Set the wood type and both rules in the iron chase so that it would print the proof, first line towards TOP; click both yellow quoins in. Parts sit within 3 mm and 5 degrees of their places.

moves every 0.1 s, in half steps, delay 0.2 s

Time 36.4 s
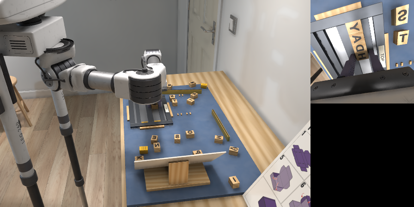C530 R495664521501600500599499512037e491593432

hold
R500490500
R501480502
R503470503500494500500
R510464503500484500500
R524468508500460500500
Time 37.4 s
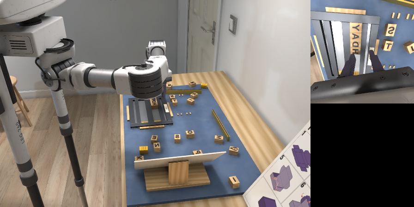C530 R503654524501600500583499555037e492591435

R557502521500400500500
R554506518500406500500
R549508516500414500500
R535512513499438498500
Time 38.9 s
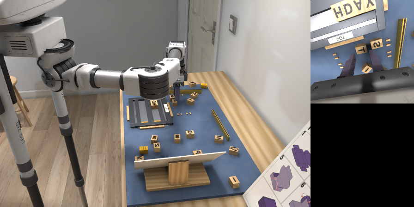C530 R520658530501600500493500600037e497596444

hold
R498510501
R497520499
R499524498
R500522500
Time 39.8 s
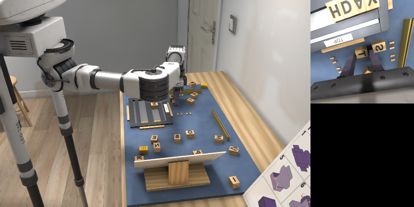C530 R520664530501600500493500600037e497599444

R500500500500500500487
hold
hold
hold
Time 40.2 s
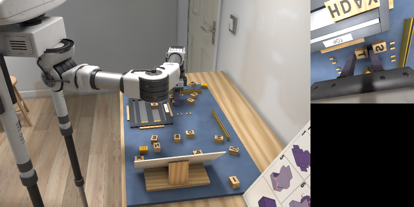C530 R520664530501600500493500600037e497599444

hold
hold
R500500500500500500493
R500500500500500500504
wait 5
R500490500
R500476500500502500500
R497464497500506500500
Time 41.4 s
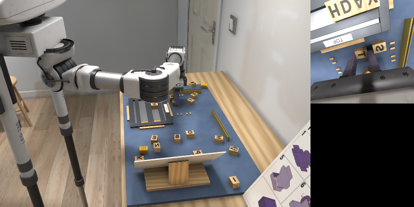C530 R520663530501600500493500600029e497598444

R491456493500516500500
R477460485500540500500
R463472476500564500500
R453486466500582500500e481490460
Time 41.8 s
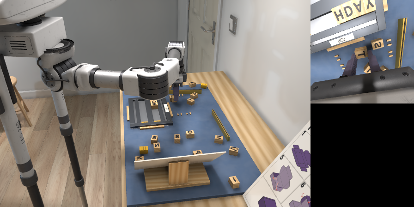C530 R519656529501600500503500600029e495593441

R448496464501594502500e478494459
R445500463501600502500e476490458
R445500463500600500500e474488461
R448504464500594500500e475492462
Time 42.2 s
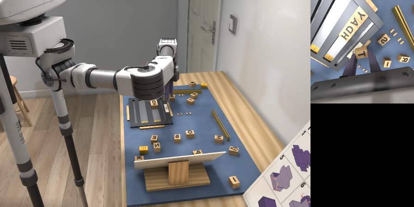C530 R508653522501600500562500578029e491591432

R454512468501584502500
R468520478501560502500
R481524488500536500500
R492522495500516500500
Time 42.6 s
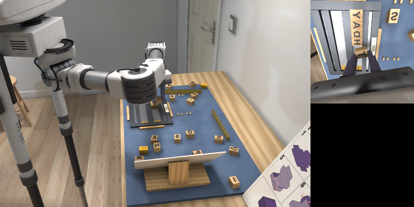C530 R497655514501600500597499523029e486590425

R499516498
R500508500
hold
hold
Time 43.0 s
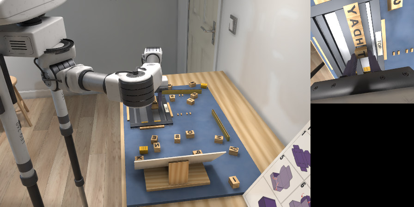C530 R496659513501600500599499513029e486591424

hold
R501504502
R500506504
R500508504498502501500
R501510502
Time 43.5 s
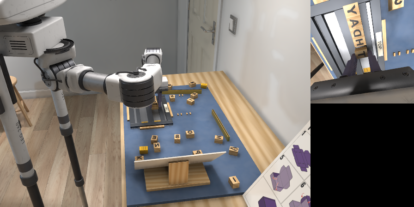C530 R496660514501600500599499513029e486592425

R501510502500500500500
R499510503
R499508503
R499506503
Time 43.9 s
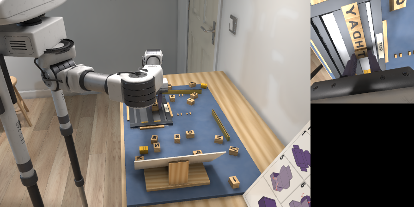C530 R496662514501600500599499512029e487593426

R501504502
R500504500500500500510
R500504500500500500508
hold
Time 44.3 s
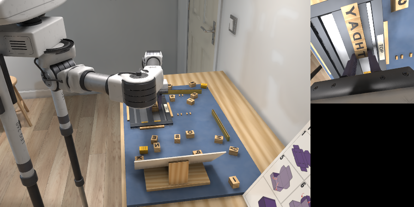C530 R496663515501600500599499512029e487593426

hold
hold
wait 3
R500490500
R500480500
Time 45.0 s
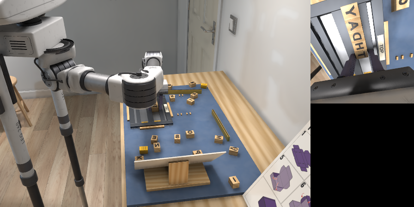C530 R496663515501600500599500512037e487593426

R506472504500498500500
R517466511500494500506
R545470528500484500500
R570478544500474500500
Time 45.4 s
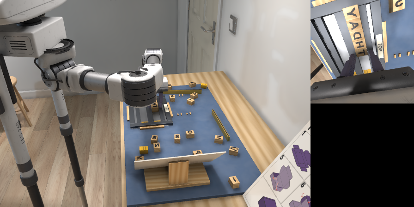C530 R497659515501600500599499513037e487590427

R591488560500466500500
R602496566500462500500
R607502569500460500500
R607502569502462499500
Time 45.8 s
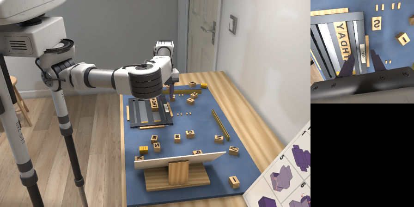C530 R513654526500600500594500534043e495591441

R602504566501464497500
R592510557501466497500
R565514542499476498500
R537518524499486498500
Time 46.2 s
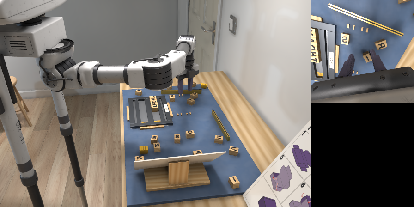C530 R536655540500600500581500559043e501594460

R516514509
R505510502
R502506499
hold
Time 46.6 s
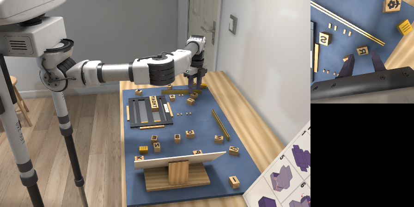C530 R543658545500600499575500566043e502595465

hold
hold
R500510500
R501520502500498500500
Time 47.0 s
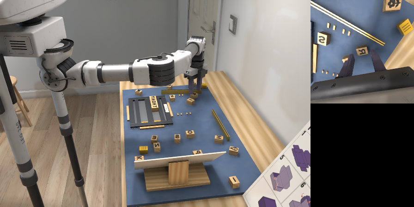C530 R543658544501600500575500566043e502595465

R501524502
R500522500
R500516500
R500508500
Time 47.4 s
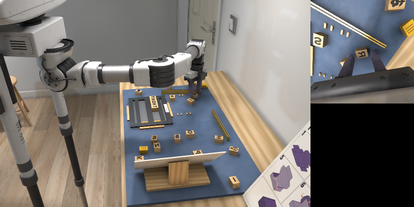C530 R543663545501600500575500567043e502598465

hold
R500500500502500499481
hold
hold
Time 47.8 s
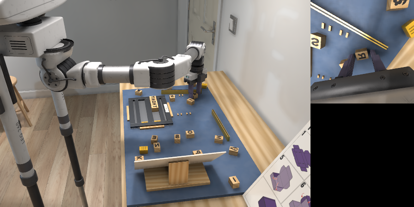C530 R543664545501600500575499567043e502598465

R500500500
hold
hold
hold
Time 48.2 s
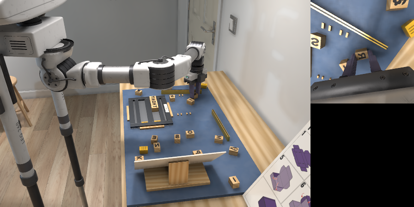C530 R543664545501600500575499567029e502598464

R500500500500500500493
R500500500500500500504
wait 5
R500490500
R499476498
R493462494500502500500
R482456487498506501500
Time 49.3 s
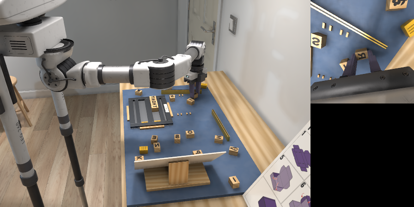C530 R543662545501600500575499567029e502597464

R458462467498516501500
R431472447500526500500
R409484430501534502500
R397494421501538502500e465492402
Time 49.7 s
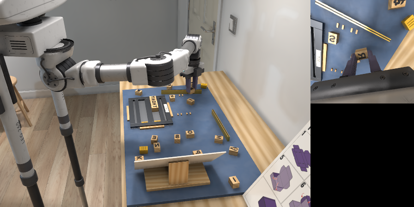C530 R534654538502600500582499558029e500592454

R392500419501540502500e458496400
R392502419499540503500e453494404
R397506421499538503500
R409514430499534503500
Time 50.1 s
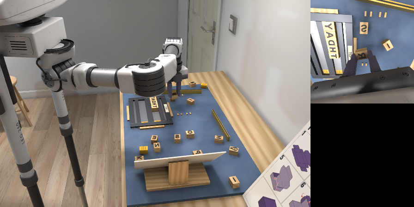C530 R512653521502600500595498532029e491590433

R434520450499524503500
R462524472501514502500
R482524487
R497518497500502500500
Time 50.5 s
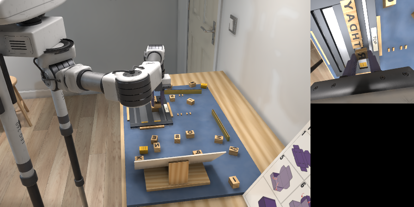C530 R497657510501600500599499514029e483590421

R500508500
hold
hold
R500502500
